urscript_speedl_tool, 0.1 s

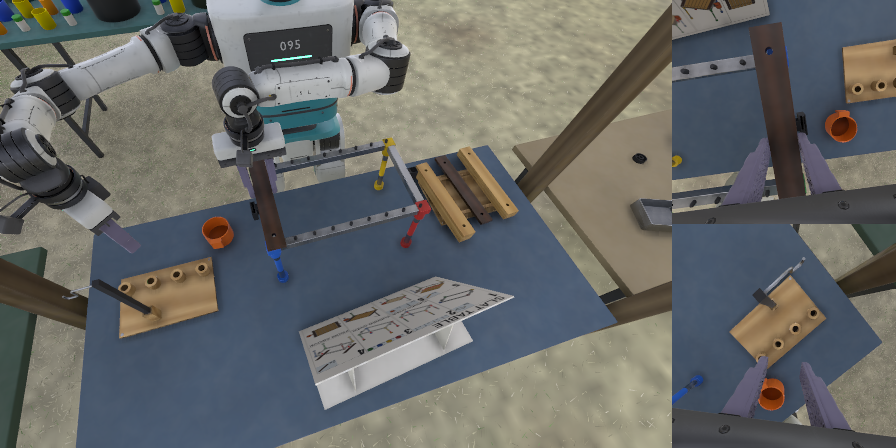R -433 601 307, 0 100 1, -84 -1 54, 46. L -155 595 440, 0 100 0, -95 0 -30, 40. Base. Camera 854, 2 86 50, 100 -3 0

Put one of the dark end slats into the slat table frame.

speedl(in_tool([0.000, 0.000, 0.000, 0.00, 0.00, 0.00]), a=5) # right
rq_move(163) # right
speedl(in_tool([-0.001, 0.002, 0.083, 0.00, 0.00, 0.00]), a=5) # left
rq_move(185) # left
set_base([0.000, 0.000, 0.00])
